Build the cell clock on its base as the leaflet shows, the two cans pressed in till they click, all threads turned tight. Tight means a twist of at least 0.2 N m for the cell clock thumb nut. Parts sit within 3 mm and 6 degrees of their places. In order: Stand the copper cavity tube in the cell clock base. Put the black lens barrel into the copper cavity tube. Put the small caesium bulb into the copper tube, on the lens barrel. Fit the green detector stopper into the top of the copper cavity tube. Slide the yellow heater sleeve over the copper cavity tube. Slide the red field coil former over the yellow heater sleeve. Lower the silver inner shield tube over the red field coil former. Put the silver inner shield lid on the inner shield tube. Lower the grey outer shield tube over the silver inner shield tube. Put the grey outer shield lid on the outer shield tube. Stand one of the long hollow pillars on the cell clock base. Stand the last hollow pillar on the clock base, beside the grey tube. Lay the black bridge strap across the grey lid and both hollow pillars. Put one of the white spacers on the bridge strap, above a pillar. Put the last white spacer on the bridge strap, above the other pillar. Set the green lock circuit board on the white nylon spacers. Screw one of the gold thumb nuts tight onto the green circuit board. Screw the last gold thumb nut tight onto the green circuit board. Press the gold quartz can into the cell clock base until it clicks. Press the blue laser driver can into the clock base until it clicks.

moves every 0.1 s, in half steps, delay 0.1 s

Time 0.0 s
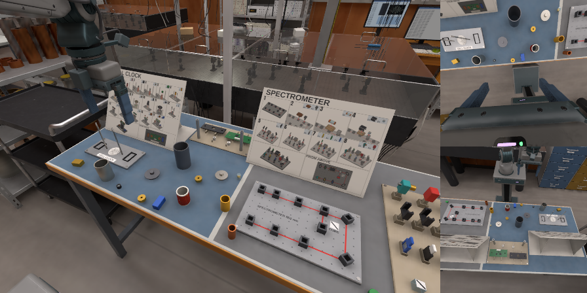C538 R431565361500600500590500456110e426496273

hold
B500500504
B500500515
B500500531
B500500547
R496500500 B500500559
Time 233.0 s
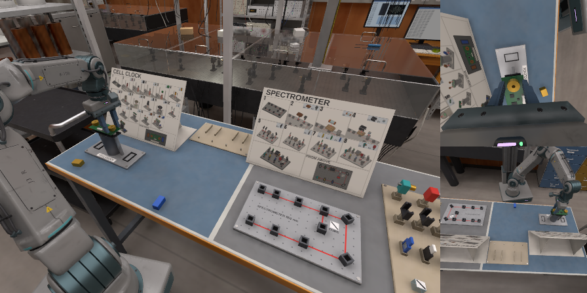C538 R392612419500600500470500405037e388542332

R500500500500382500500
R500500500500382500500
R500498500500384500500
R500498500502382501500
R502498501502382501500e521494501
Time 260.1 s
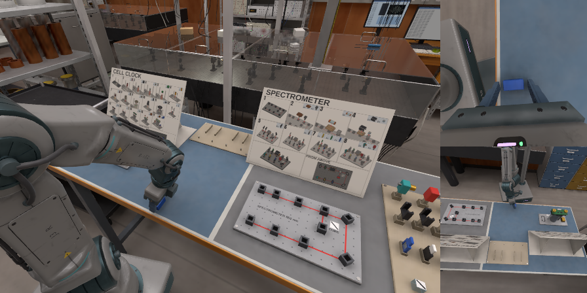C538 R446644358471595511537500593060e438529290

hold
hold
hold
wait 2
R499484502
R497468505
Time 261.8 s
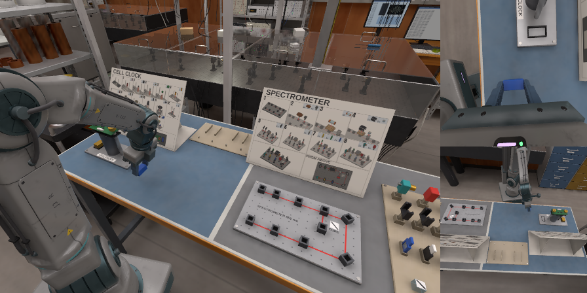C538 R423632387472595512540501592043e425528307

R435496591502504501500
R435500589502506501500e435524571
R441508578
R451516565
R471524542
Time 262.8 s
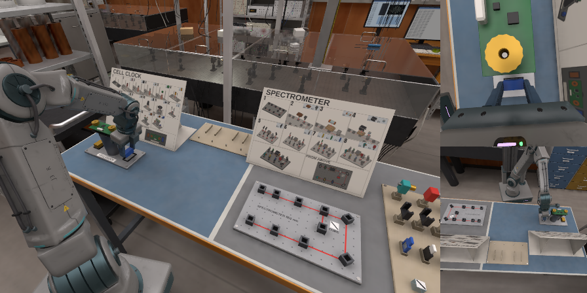C538 R402637415472595513544500590043e404536332

R500508500
R500516500
R500520500
R502518501
hold
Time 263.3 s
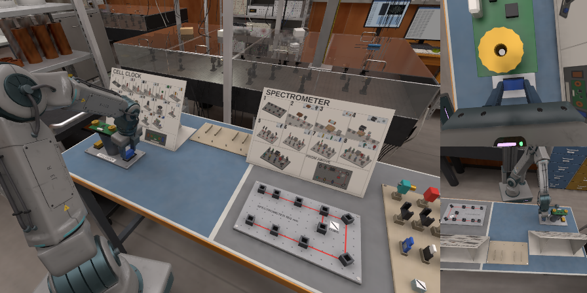C538 R402640415472595513544500590043e404537333

hold
hold
R500506500
R500512500
R500516500
R500520500499500497500
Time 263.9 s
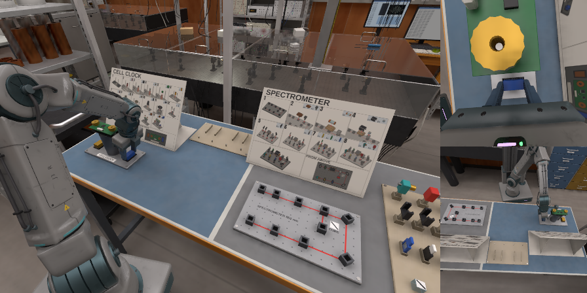C538 R402641415472595514544500590043e404537334

R500522500
hold
hold
R499508502
R500498500
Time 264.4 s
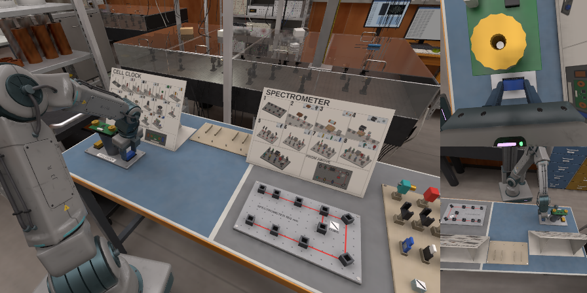C538 R402641415472595514544500590043e404537334

R500496500
hold
hold
R500500500500500500500
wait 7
R500500500500500500510
R500500500500500500508
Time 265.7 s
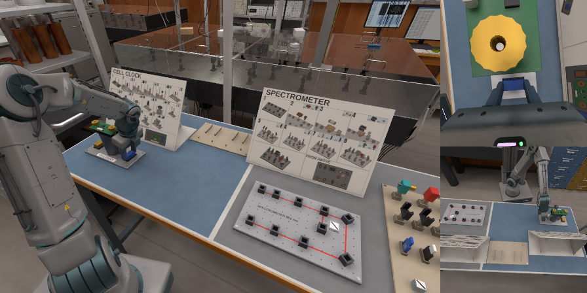C538 R402641415472595514544500590050e404537334

hold
hold
R500496500
R500476500
R500454500
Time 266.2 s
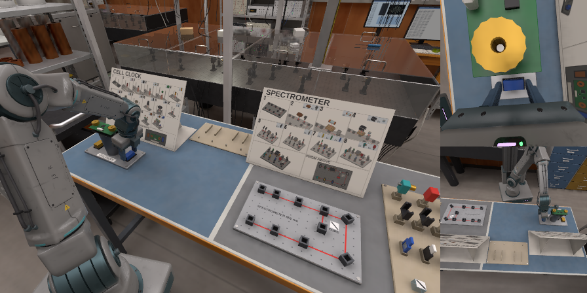C538 R402641415472595514544500590051e404537334

R504436497
R506426492
R514416476
R521408461
R525404452
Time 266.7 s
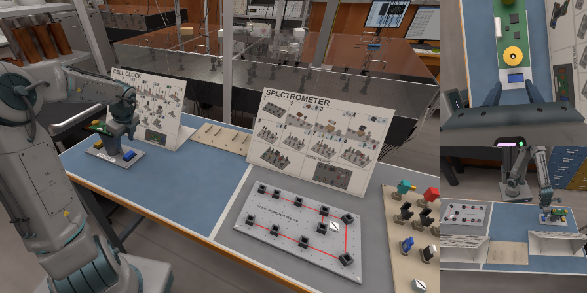C538 R404620410472595514544500590051e412531320

R525410452498500499529
R523428462
R515450474
R506476487
hold
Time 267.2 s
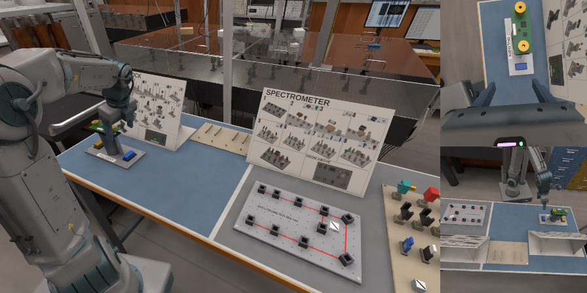C538 R409604402473595514544500590080e422529308

hold
hold
hold
hold
hold
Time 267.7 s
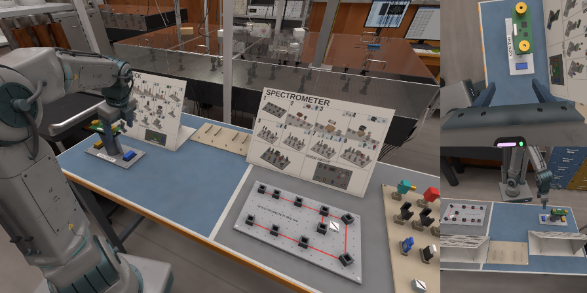C538 R409604402473595513544500590080e423528308

hold
hold
hold
hold
hold
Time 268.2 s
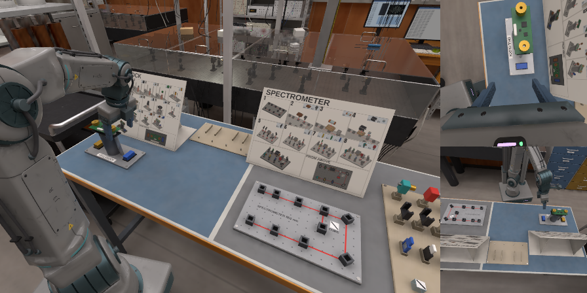C538 R409604402473595513544500590080e423528308

done
